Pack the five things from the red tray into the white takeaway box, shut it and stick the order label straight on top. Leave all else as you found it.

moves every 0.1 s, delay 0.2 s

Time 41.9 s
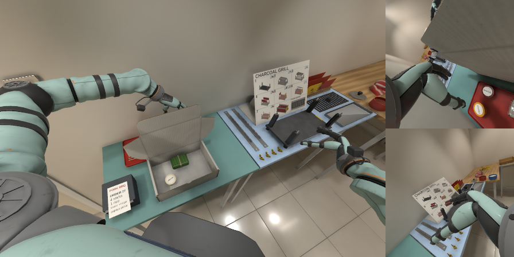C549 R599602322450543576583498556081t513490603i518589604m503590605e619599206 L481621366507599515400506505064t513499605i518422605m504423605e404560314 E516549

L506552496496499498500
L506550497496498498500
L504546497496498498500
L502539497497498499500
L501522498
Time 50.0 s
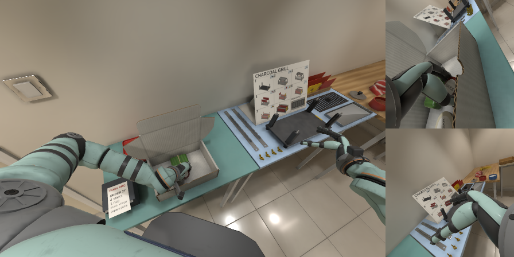C549 R599602323450543576583498556081t513490603i518589604m503590605e618599206 L491669319504599512444512418043t513492605i518437606m504437606e410593305 E516549

L499482499t500508500
L500471500499501499500t500503500
L501459503498504497500t500499500e491471512
L502450505497506496500e489461514
L504448507497507496500e489459512
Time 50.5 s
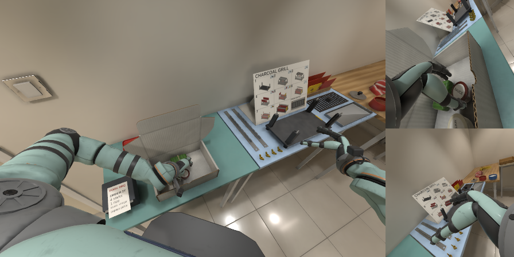C549 R599602323450543576583498556081t513490603i518589604m503590605e618599206 L491659320505599510443512418066t513501605i518422606m504422606e408589306 E516549

L505448509497507495500e491456511
L505448511497506495500
L505448511497506496500
L505449512497506496500
L505449513497505496500
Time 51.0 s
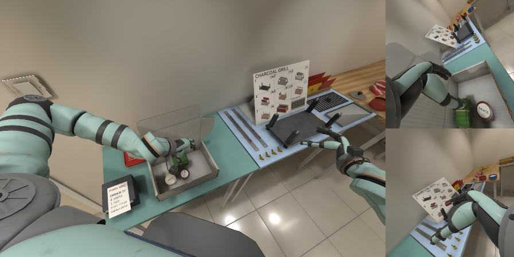C549 R599602322450543576583498556081t513490603i518589604m503590605e618599206 L494631325515599504435512425065t513500605i518422606m504422606e403566312 E516549

L503450514498505497500
L502450516498504497500
L501451518498504497500e497459493
L499452519499504498500
L496453522499503499500
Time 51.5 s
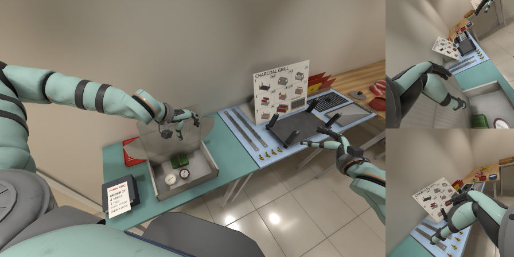C549 R599602322450543576583498556081t513490603i518589604m503590605e619599206 L496600334521598497428514432065t513500605i518422606m504422606e400539311 E516549

L491457527499503498500
L484469533499503498500
L478483537499503499500
L476503537500502499500
L477522535500502499500
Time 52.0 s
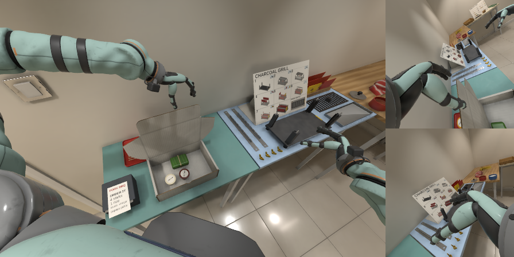C549 R599602322450543576583498556081t513490603i518589604m503590605e618599206 L490581351524597494424514436065t513500605i518422606m504422606e397529306 E516549

L481534530
L486541525501501500500
L490545521502501501500
L493546518
L496547516502500501500
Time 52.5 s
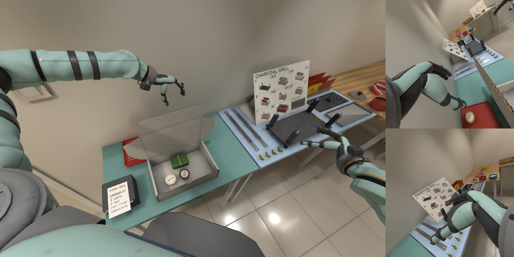C549 R599602322450543576583498556081t513490603i518589604m503590605e619599205 L481598367525597493423515438065t513500605i518422606m504422606e398539309 E516549

L497548515503499502500
L498549514e515530509
L499549513503499502500
L500549512503499503500
L501549512503498503500
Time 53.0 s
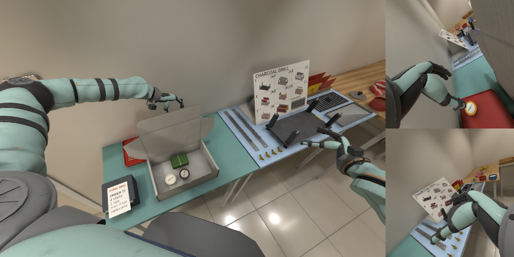C549 R599602322450543576583498556081t513490603i518589604m503590605e619599205 L479628377522597497423515438065t513500605i518422606m504422606e406560315 E516549

L501549510503498503500
L502549509504498503500
L502545506504498503500
L502539503503498503500
L502522501
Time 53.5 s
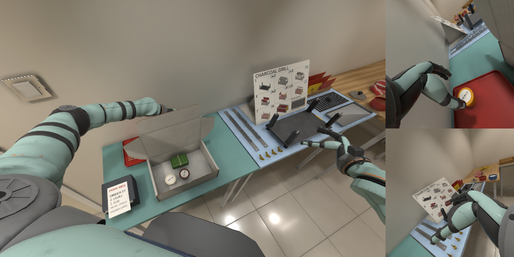C549 R599602322450543576583498556081t513490603i518589604m503590605e619599205 L479653383518598501424514436065t513500605i518422606m504422606e416578316 E516549

L501506499
hold
hold
hold
hold
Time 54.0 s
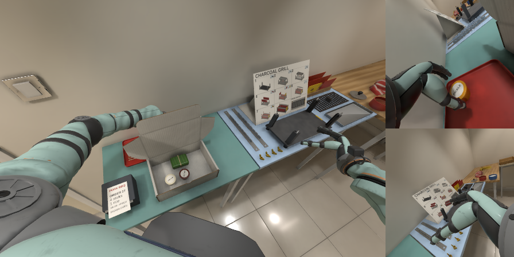C549 R599602322450543576583498556081t513490603i518589604m503590605e618599205 L479662384516599504425514435065t513500605i518422606m504422606e422586314 E516549

L500507499t500496500i500503500m500505500
L500515499
L500515499t500496500i500503500
L500510498t500496500i500503500m500505500
L500505498t499496500i500503500m500505500
Lt499496500i500503500m500505500
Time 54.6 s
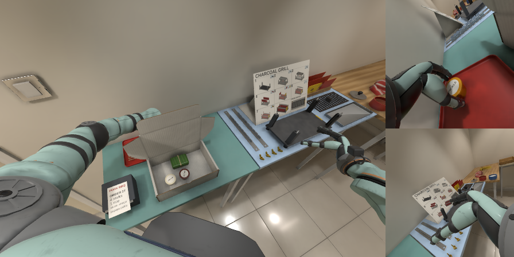C549 R599602322450543576583498556081t513490603i518589604m503590605e619599205 L480667384516599504425514435058t513497605i518425606m504426606e425591313 E516549

L499498499t500496500i500503500m500505500
Lt500496500i500503500m500506500
Lt500496500i500504500m500506500
Lt500496500i500504500m500506500
Lt500496500i500504500m500506500
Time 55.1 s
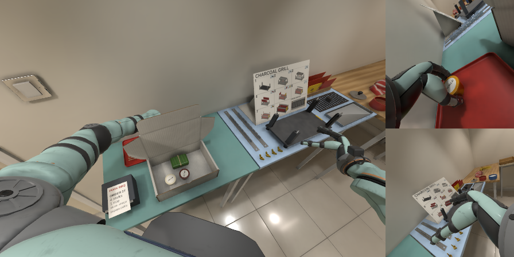C549 R599602322450543576583498556081t513490603i518589604m503590605e619599205 L480669384515599504425514435046t513491605i518430606m504435606e426592312 E516549

Lt500501500i500505500m500501500
Li500505500m500500499
Li500506500
Li500506500
L500497499t500498500i500502500m500501500
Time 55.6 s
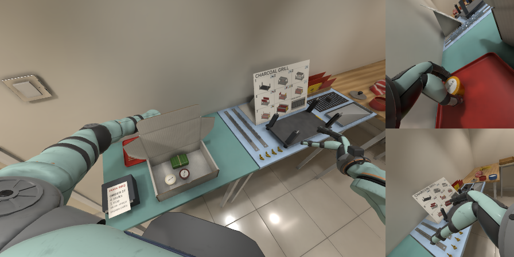C549 R599602322450543576583498556081t513490603i518589604m503590605e619599205 L480669384515599504425514435041t513491605i518436606m504437606e426592312 E516549

L500492500t500493499i500503499m500502499
L499486500t501488499i500505499m500503500e493487505
L499478498t501487498i500506498m500504499
L499472498t501488499
L500481498t501488499i499508499m500505499
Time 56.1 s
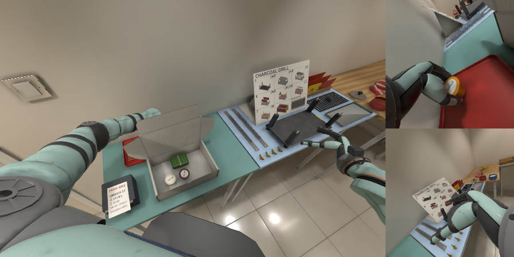C549 R599602322450543576583498556081t513490603i518589604m503590605e618599205 L480666384515599504425514435039t513490604i518439606m504438605e424589313 E516549

hold
Lm500505499
L500498499
L499494499
L499476500500499500500
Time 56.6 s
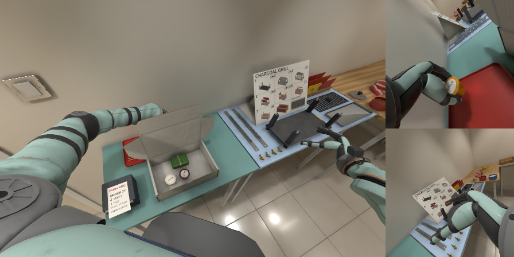C549 R599602322450543576583498556081t513490603i518589604m503590605e618599205 L480659384515599504425514435037t513489605i517439606m503439605e420583315 E516549

L500457500500497500500
L500448499499496500500e487448510
L499447497499497500500e491447508
L500447496499497500500
L501446495499496500500
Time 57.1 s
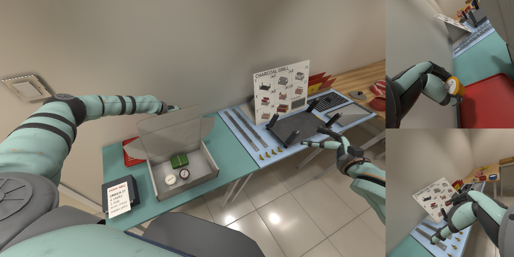C549 R599602322450543576583498556081t513490603i518589604m503590605e619599205 L480641384515599504428514432037t513489605i517440606m503440605e414561319 E516549

L502447494500497500500
L503448492500497500500
L504448489499497500500e497459492
L505449486499497500500e497461490
L508451482500496500500e495467488
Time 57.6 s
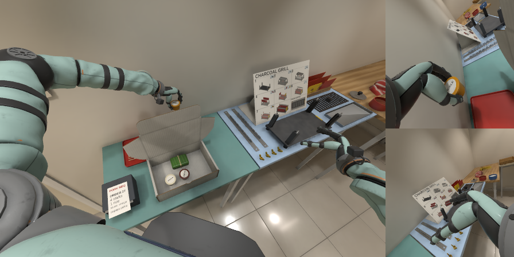C549 R599602322450543576583498556081t513490603i518589604m503590605e618599205 L480612381515599505433514427037t513489605i517440606m503440605e411535317 E516549

L510453478500496500500e495470487
L512458471499497500500t500488498i500507498
L514464465499497500500
L517472461500497500500
L519480457500497500500
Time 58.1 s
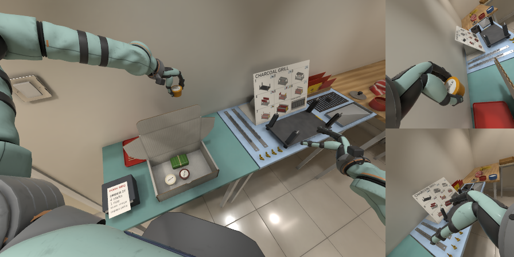C549 R599602322450543576583498556081t513490603i518589604m503590605e618599205 L486588369515599505438514423037t513489604i517440605m503440605e407519309 E516549

L520492454499496500500
L520503454499496500500
L519514457500497500500
L517524461500497500500
L514534467499496500500
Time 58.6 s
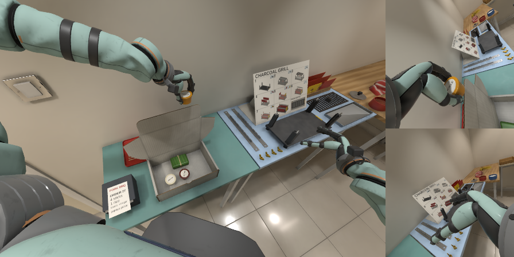C549 R599602322450543576583498556081t513490603i518589604m503590605e619599206 L495582348514599507443514419037t512489604i517440605m503440605e408515308 E516549

L511540473499496500500e525522522
L508544479499497499500e524528521
L506546484499497499500
L504547487500496500500
L503548490500496500500
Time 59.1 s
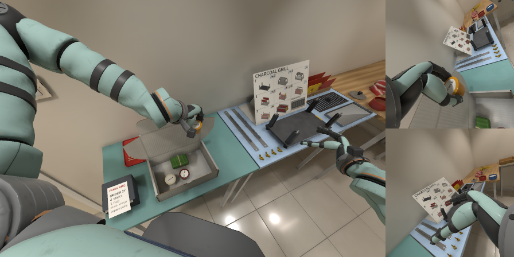C549 R599602322450543576583498556081t513490603i518589604m503590605e618599206 L503605331514599507449513415037t512489604i517440605m503440605e422530321 E516549

Re500500501 L502549492500496500500e518544510
L501549494500496500500e517543506
L501549496501497500500e514545502
L500549497501497500500e512544499
L499548497500496500500e511542496
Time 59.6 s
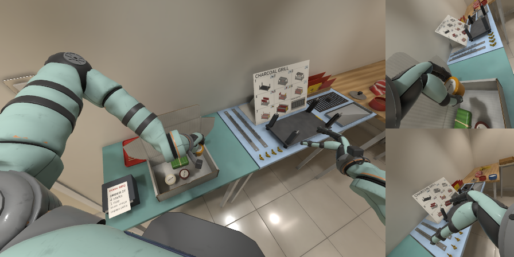C549 R599602322450543576583498556081t513490603i518589604m503590605e618599206 L505630326513599508455513412037t512489604i517440605m503440605e430550326 E516549

L499548498500496500500e510540494
L499543499500497500500e510534493
L498538499500498500500e508529492
L499530499e506523493
L499522500e505517494
